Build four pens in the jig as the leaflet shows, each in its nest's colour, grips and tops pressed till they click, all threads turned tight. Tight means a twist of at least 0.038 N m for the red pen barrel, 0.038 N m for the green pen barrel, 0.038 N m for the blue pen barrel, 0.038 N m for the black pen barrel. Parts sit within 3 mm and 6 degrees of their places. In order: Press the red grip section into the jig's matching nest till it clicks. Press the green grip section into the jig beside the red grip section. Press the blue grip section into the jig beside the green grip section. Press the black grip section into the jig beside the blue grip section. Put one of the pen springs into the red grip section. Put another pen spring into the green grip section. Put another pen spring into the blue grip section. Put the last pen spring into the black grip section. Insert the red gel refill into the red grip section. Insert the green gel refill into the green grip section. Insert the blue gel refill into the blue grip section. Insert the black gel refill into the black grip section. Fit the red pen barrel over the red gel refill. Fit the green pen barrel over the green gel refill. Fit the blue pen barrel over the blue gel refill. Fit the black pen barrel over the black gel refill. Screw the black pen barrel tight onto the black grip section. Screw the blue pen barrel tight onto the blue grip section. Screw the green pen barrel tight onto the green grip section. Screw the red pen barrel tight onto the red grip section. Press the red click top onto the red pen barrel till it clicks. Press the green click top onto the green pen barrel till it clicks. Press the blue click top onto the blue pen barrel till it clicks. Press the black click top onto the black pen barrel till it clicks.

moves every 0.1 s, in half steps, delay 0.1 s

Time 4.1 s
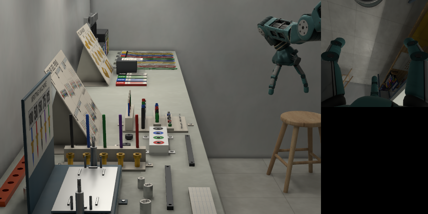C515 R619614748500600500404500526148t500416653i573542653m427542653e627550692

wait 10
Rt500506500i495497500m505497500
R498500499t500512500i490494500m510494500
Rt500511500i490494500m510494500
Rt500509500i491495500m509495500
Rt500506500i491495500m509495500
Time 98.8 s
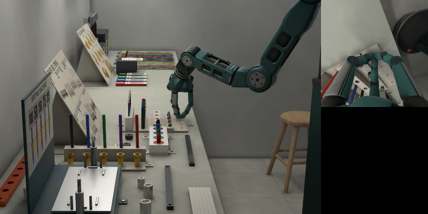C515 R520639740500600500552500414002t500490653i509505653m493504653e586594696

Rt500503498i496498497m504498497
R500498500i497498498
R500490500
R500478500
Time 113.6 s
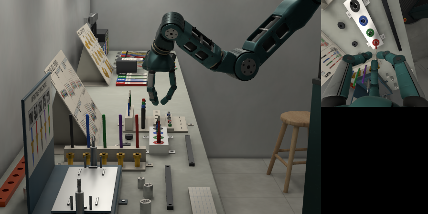C515 R498600650499600498552499414014t500485653i513508653m487507652e561575656

R473470596
R470488606
R469496608502500501500
R469500608
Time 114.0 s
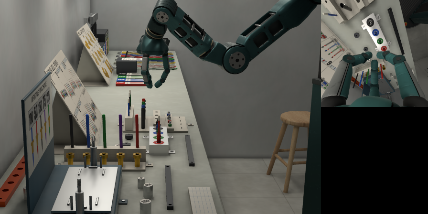C515 R492592671500600498552498414014t500485653i513508653m487507652e555571668

R470500606
R470500606
R469500608
R469500608502500501500
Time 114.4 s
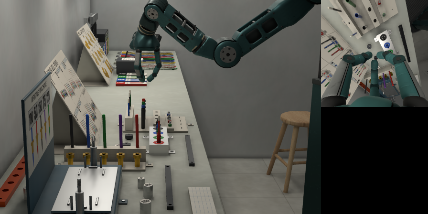C515 R486592693500600499552499414014t500485653i513508653m487507652e551567680

R469498608
R470500606
R470500606
R469500608
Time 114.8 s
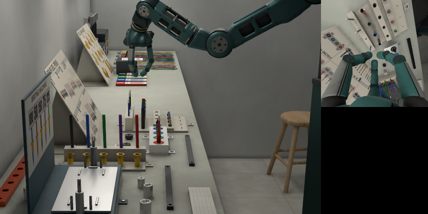C515 R479593716500600499552499414014t500485653i513508653m487507652e547560693

R473498602
R476500589
R480504567
R487510542
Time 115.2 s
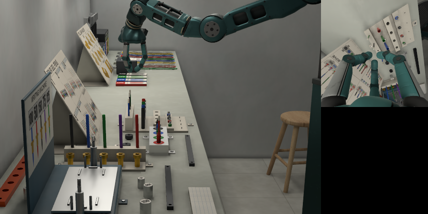C515 R474593734500600499552499415014t500485653i513508653m487507652e545551701

R493512519
R497506505
hold
hold
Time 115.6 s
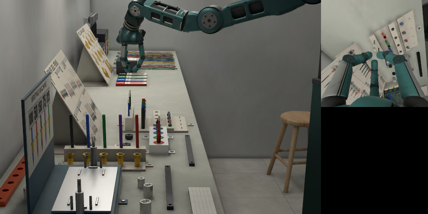C515 R472594740500600499552500414014t500485653i513508653m487507652e544545704

R500506500
R500518500e500520500
R500534500e500538500
R500548500e500550500
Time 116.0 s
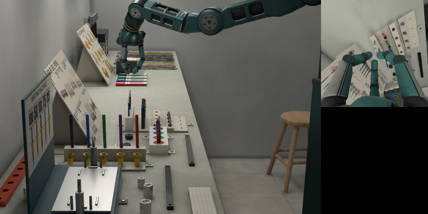C515 R473597740500600500552500414014t500485653i513508653m487507652e544547704

R500552500e501550498
R500554500e501548498
R500546500e500546500
R500530500e498538499
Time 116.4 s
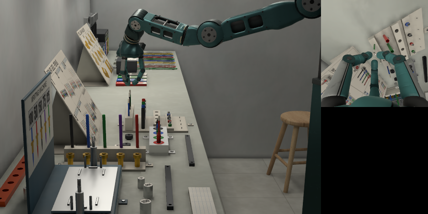C515 R473609740500600500552500414014t500485653i513508653m487507652e544559704

hold
hold
hold
hold
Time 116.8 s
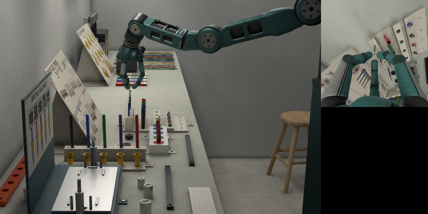C515 R472610740500600500552500414014t500485653i513508653m487507652e544562704

hold
R500514500
R500528500
R502550501
R500562500
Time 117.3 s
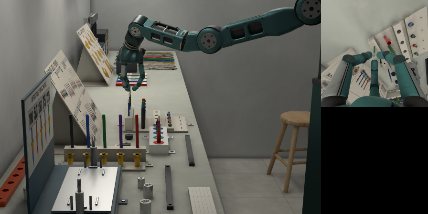C515 R473614740500600500552500414014t500485653i513508653m487507652e544563704

R500558500
R500540500t500503500i497498500m502499501
R500520500t500506500i495497500m503498501
R500510500m504498500
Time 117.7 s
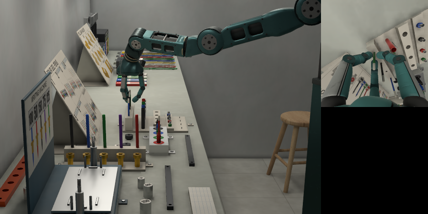C515 R473624740500600499552500414013t500485653i513507653m487507652e544563704

Rt500506500i495497500m505497500
Rt500506500i495497500m505497500
R500500500t500502499i497499499m502499499
R500502500t500504496i493496495m506496495
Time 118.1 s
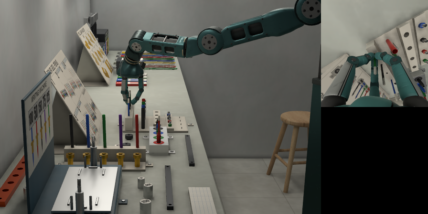C515 R473625740500600500552500414003t500491654i508505654m491505654e544563704

R500504500t500508494i489494492m511494492
hold
R500502500i491495494m510495494
Rt500507497
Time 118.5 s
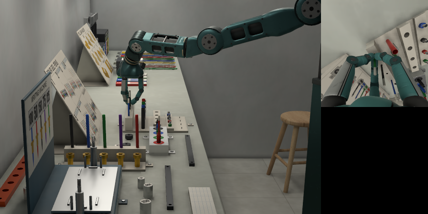C515 R473626740500600500552500414001t500492652i507504652m491505652e544563704

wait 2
R500496500
R500482500e501486498
R500464500e501470498
R500450500e501462498
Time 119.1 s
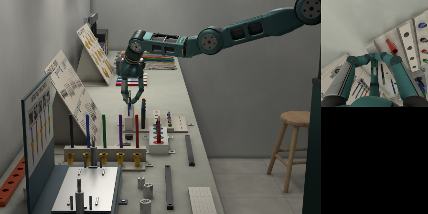C515 R472623740500600500552500414001t500492652i507504652m491505652e544560704

R502454499e502464499
R502458499e501462498
R500464500e500456500
R500476500e498460499
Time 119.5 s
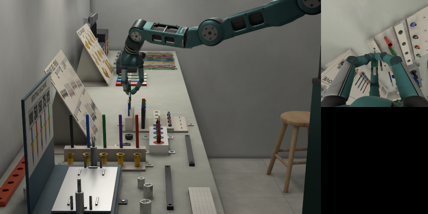C515 R473614740500600500552500414001t500492652i507504652m491505652e544552704

hold
hold
hold
hold
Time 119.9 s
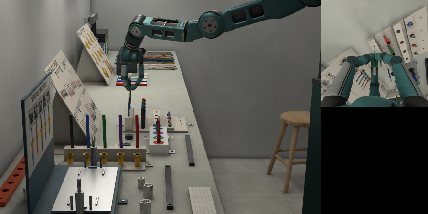C515 R473612740500600500552500414001t500492652i507504652m491505652e544550704

hold
R503488488
R510476472
R519466445
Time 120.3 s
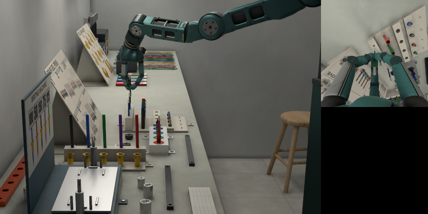C515 R473610737500600500552500414001t500492652i507504652m491505652e546554702

R527460420
R532470403
R534484393
R537496390
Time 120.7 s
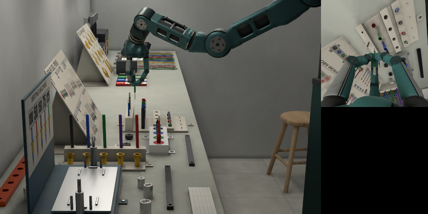C515 R478604722499600500552500414001t500492652i507504652m491505652e549564695

R538500388501500498500
R536500387
R535500389
R535500389
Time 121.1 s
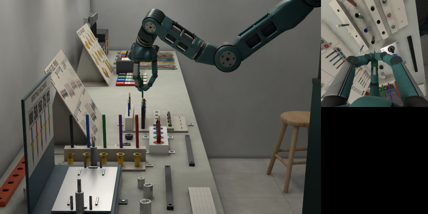C515 R487603696499600500552501415001t500492652i507504652m491505652e556575680

R535500391
R535500389
R537502392
R533508399
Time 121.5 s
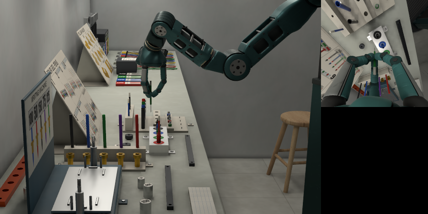C515 R494604673499600500552501415001t500492652i507504652m491505652e560579668

R529518415
R520524441
R511524468
R504518486
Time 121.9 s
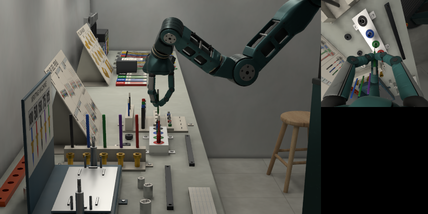C515 R499608660500600500552501414001t500492652i507504652m491505652e564581661

R501510496
hold
hold
hold
R501506502
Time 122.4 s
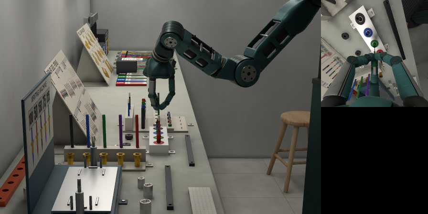C515 R499609659500600500552500415001t500492652i507504652m491505652e564581661

R501512502
R499522502
R499526502
R499530502i491496495
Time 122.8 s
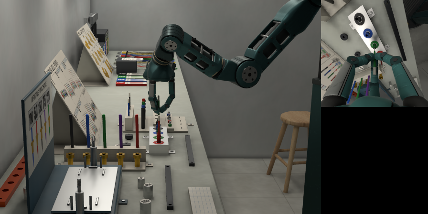C515 R499613659500600500552500415001t500492652i507504652m491505652e565583662

R500530500
R500524500
R500516500
R500510500
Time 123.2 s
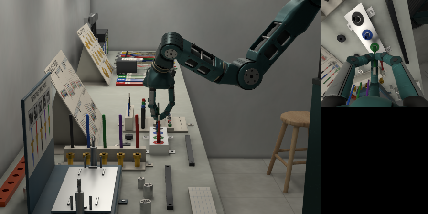C515 R499618660500600500552500415001t500492652i507504652m491505652e567584662

R502510501
hold
hold
hold
R500500500
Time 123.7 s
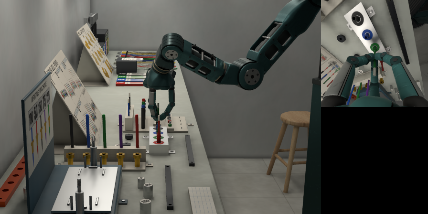C515 R499618659499600500552500414001t500492652i507504652m491505652e567584662

R500492500i491496496
R500480500i491496496
R500466500i490496495
R502462501i490496495
